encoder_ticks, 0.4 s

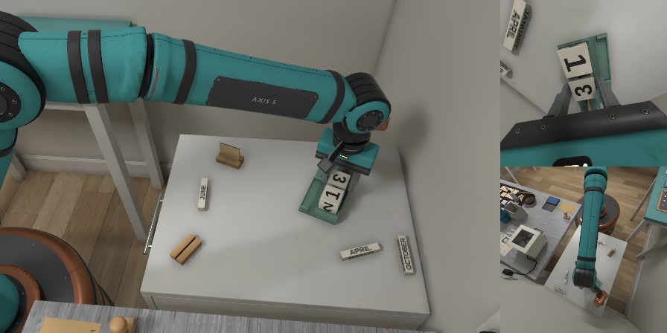R joints 1 28 84 0 68 -51, 908 -20 758, 0 1 -100, -76 65 0, 48. Camera 587 -503 1475, 16 61 -77, 97 -25 0
2065,2362,3002,2053,2822,1463,48

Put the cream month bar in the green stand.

2108,2351,2962,2053,2875,1242,66
